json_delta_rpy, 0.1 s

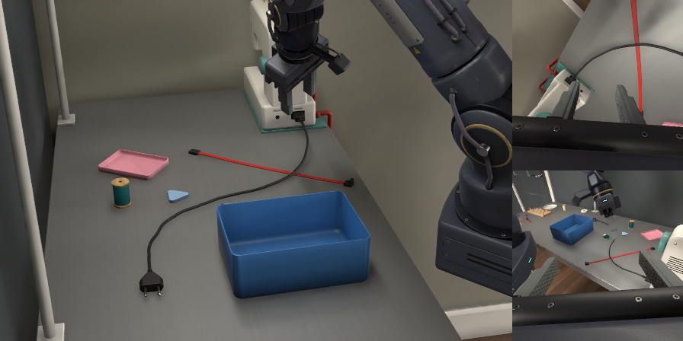R 436 -189 247, 4 97 -24, 100 -3 4, 110. L 506 68 139, 29 -38 -88, 13 93 -36, 48. Camera -363 1174 700, 59 -67 -45, -76 -65 -3

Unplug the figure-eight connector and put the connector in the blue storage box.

{"left": {"position": {"x": 8.6, "y": -13.4, "z": -6.2}, "rotation": {"roll": 2.0, "pitch": -3.2, "yaw": -4.4}, "grip": 0.41}}
